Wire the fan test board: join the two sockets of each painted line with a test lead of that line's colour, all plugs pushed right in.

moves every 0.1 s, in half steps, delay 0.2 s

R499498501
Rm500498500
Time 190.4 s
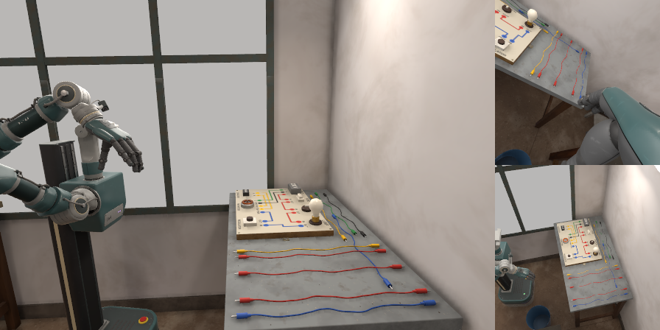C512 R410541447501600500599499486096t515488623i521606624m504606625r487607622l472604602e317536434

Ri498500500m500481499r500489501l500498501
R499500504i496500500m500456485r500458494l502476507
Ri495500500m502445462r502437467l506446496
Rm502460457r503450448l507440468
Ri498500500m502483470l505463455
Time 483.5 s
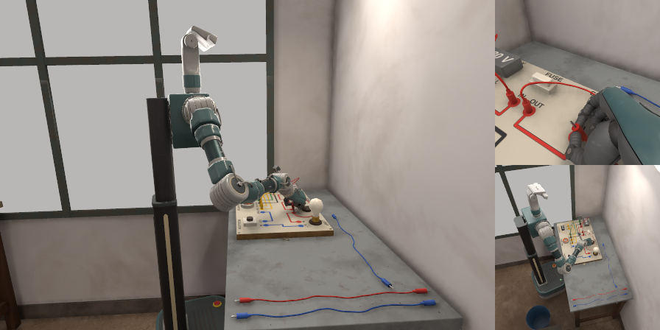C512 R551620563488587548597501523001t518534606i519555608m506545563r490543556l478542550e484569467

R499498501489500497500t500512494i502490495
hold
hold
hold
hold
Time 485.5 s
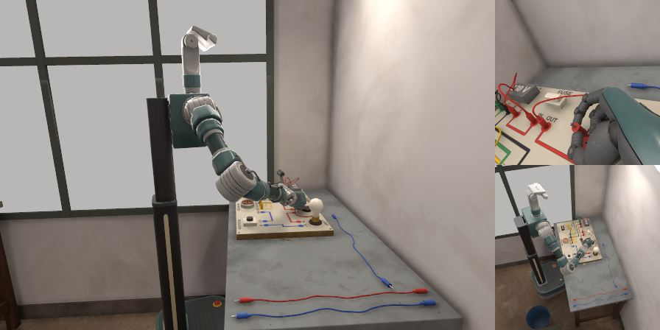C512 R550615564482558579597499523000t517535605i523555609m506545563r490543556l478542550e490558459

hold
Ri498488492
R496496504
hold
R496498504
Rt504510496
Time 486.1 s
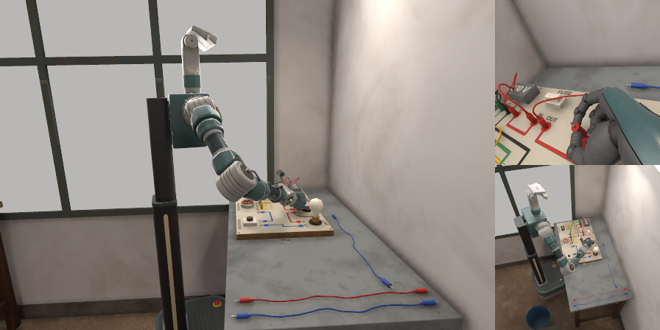C512 R550615565482558579597499523000t518535605i523555609m506545563r490543556l478542550e490558459

hold
R496494501497500500500
R494484500493494502500e517478491
R493472499489484500500e541450484
R497456492484472496500e555428481
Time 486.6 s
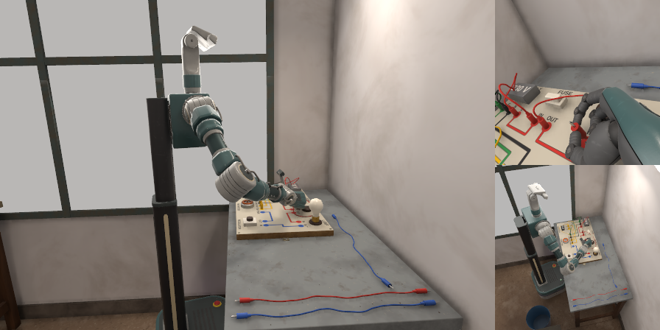C512 R549615565482558579597500523001t519535606i523555609m506545563r490543556l478542550e489558459

R493444487479460490500
R488432483477450483500
R484432479478442479500
R483436475485438475500
R484446471490436470500
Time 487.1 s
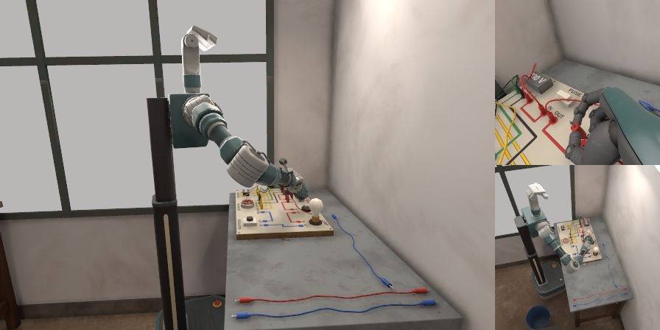C512 R548606562468569565590500544001t520535606i523555609m506545563r490543556l478542550e499544455

R483456466494436469500
R482464463497436466500
R481476462499438466500
R480484461499438466500
R478494459501438467500
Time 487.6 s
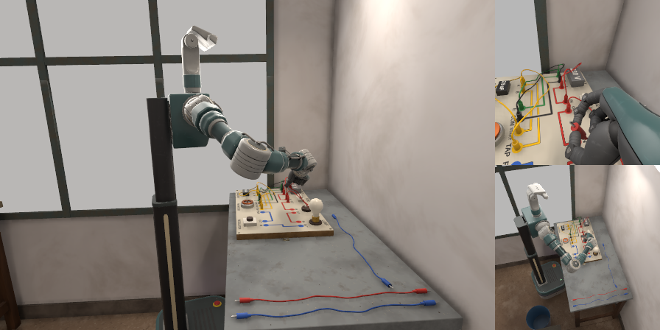C512 R544591552461586532546488588001t520535606i523555609m506545563r490543556l478542550e501539454

R480504461502438466500
R480514461505440466500
R480520464507440465500e500496497
R483528466509440464500
R485532472511440466500
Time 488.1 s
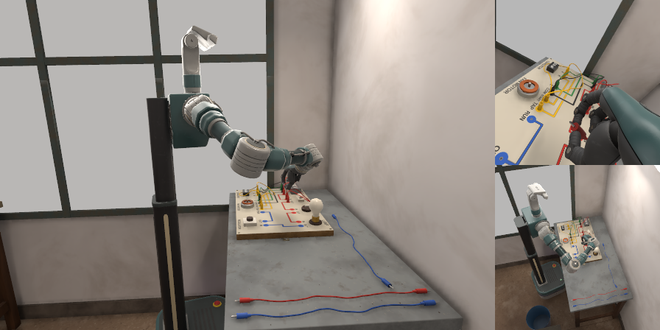C512 R539591540476596516488481597001t520535606i523555609m506545563r490544556l478542550e501538453

R484538476514440466500
R484542479515440464500
R487544482516442466500
R490546485518442467500
R491548486519446469500
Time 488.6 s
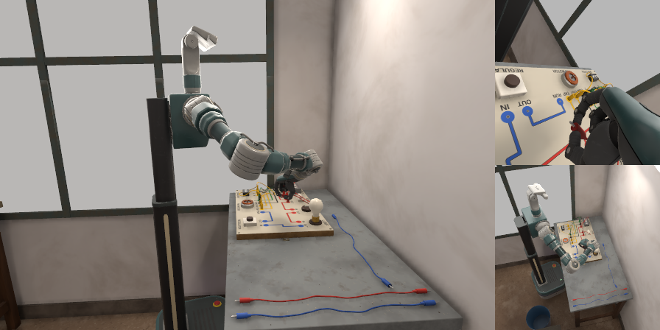C512 R536600533499598519434485574001t520535606i523555609m506545563r490543556l478542550e500540453

R493550487518452473500t503511495i499488491
R493550487514464480500
R491548486508474486500
R491544486506486491500i502491494
R493540487
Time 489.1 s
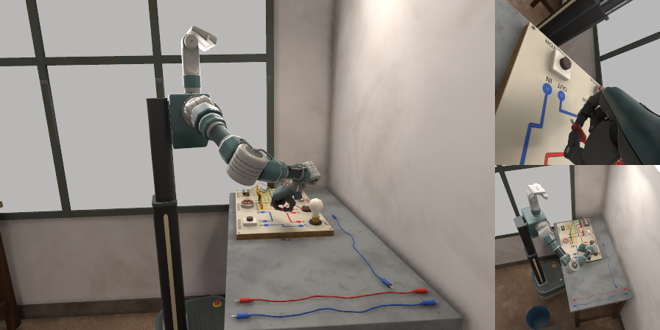C512 R535613529511593536407497536001t522534606i519555608m506545563r490543556l478542550e498544455

R494530489e499502501
R496522490
R496512493499500499500
R497508497
R497502500t499511495i502490494
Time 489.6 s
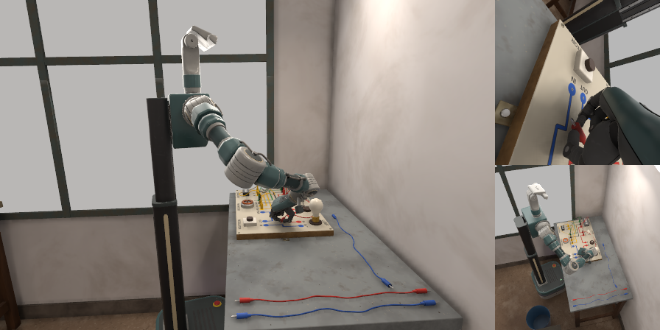C512 R534622526511591539405499530001t522534606i519555608m506545563r490543556l478542550e497546455

hold
hold
hold
hold
hold
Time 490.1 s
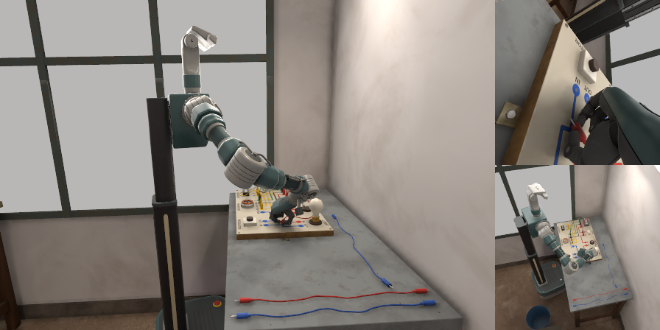C512 R534624525512591539404500530001t521535606i519555608m506545563r490543556l478542550e497546455

R499500499
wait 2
R499498501t500509496i502490495
Rt500504498i501495498
Rt500499500i499500500
Ri500501500
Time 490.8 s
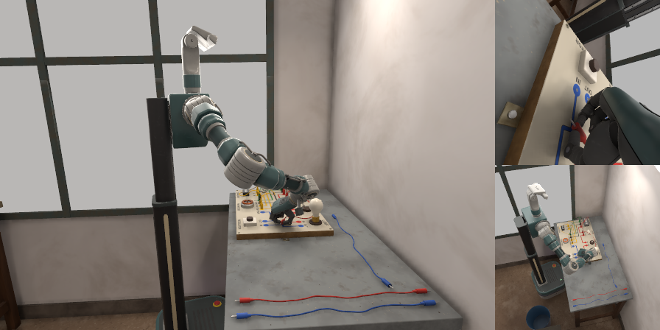C512 R534624525512591539404500530001t521534606i519556608m506545563r490544556l478542550e497546455

Rt500499499i500502499
Rt500498500i500502499
Rt500496500i499503499
Rt498490501i499511500m500499505r500498504l501498504
Rt496487502i498515500m500500506r500499503l500499503
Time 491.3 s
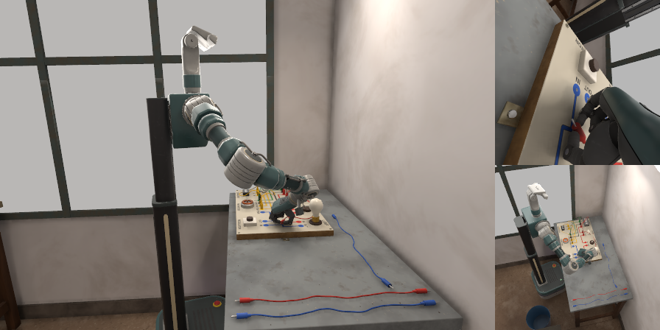C512 R534624525512591539404500530005t521532606i518558608m506545563r490544556l478542550e497546455

Rt496488502i498516500m500500506r500498506l501498505
Rt497493500m500500505r500499503
Rt498497499m500499505
Ri500501500r500500502l500500502
hold
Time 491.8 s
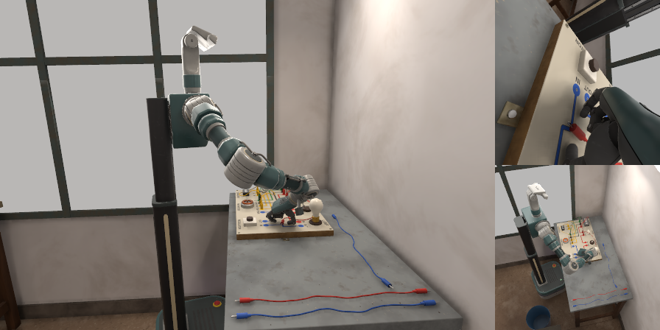C512 R534624525512591539404500530029t517517608i516577608m506545570r490541561l478539556e497546455

Rr500500502l500500502
Rr500500502
Rr500500502l501500502
hold
Rr500499501
Rr500499501
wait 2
R499492501t500502500i500497500
R499486501t501508499i501491500
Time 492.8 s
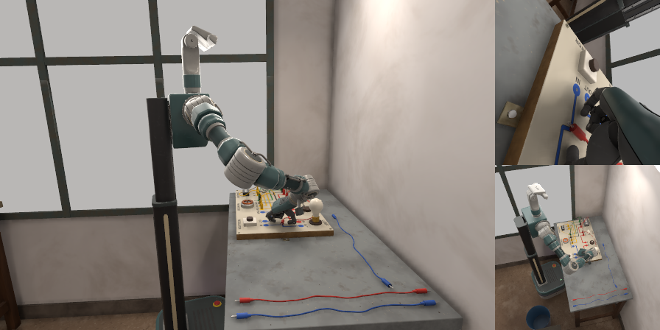C512 R534624525512591539404500530030t516516607i516578608m506544574r490540566l479539560e497546455

R500474500499502501500t502510499i502488500
R501466501494508503500t501506500i500499500
R507458501487518504500t500503499i500498498m500500499r500500499l500500499
R514454503482528507500t500498500i500496500m500500501r500501500l500499500
R521454504473540510500t500501500i500495500r500500501l500499500
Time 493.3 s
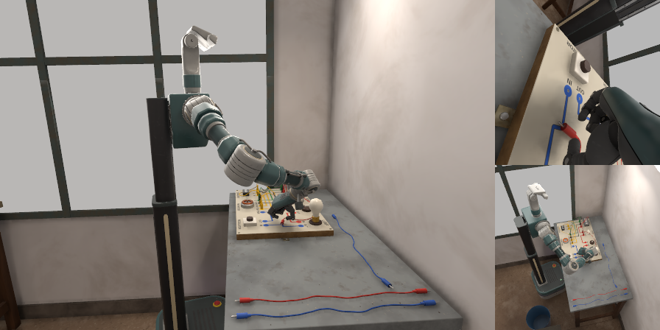C512 R534618525512592536406499533017t517525607i517570608m506544574r490540566l479539560e497544454

R526458505469548512500t500502500i500496501r500500501l500500501
R527458504468554510500t500504500
R527458504469558509500i500499500l500501500
R527458504470560508500t501503499i501495498m500500499r500500498l500500499
R527460504472560506500t501500500i500500499m500499500r500500499
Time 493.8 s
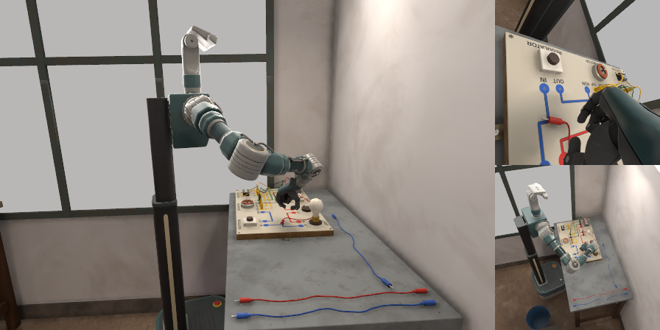C512 R541607524512599507427504568012t517527606i517565608m506544574r490540567l478539560e500539453

R527460504475562503500t500501499i500498499m500500499
R527460504477562498500t500500501i500502501m500500501r500500501l501500500
R527460504479564493500
R524464507480564492500
R517474508481564490500
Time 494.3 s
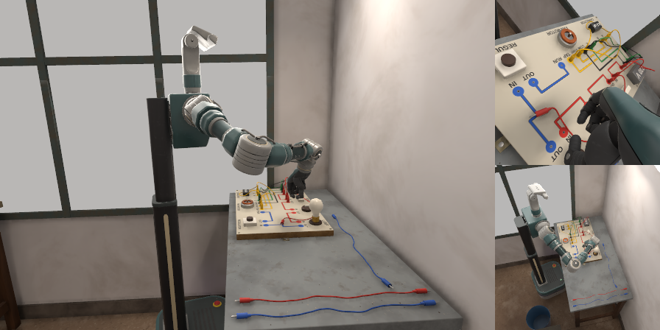C512 R549596524505598479472521594009t517529606i518563607m506543574r490540566l479539559e502536453

R510484507483564489500
R497500506483564489500
R486514506483562486500e500506503
R477528506481562485500e501510504
R473534505483562483500e499522507
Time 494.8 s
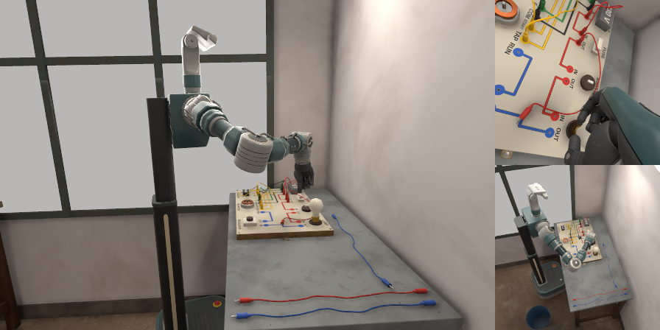C512 R552592524496593463529537588009t517529607i518564608m506543575r490540566l479539559e503534453

R469538503486562480500
R465542502485562475500
R465542502487560470500
R465542502488556466500
R466542501488554463500
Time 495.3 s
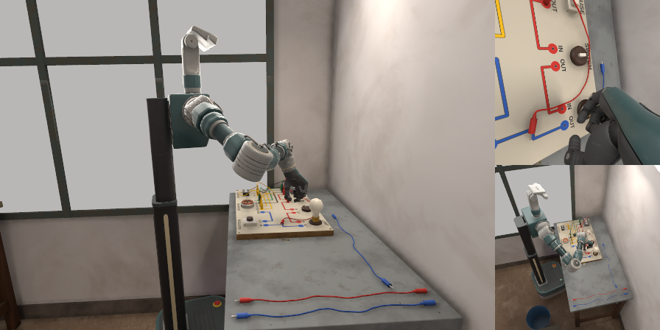C512 R544602525489588454577537553009t517529607i518564608m506543575r490540566l479539559e503541456

R466542501488552461500
R470536502490546462500
R475530500491538466500
R483520500493526473500
R489514500494516483500
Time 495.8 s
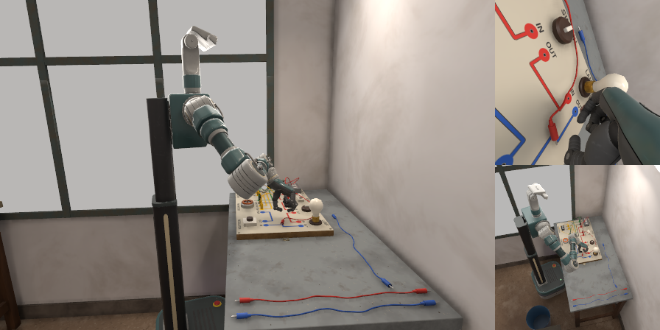C512 R536613524496586449599511509009t518529607i518564608m506543575r490540566l479539559e499557465

R494506500497508492500
R496502501
hold
hold
R499508501493506502500
R497516503487510502500
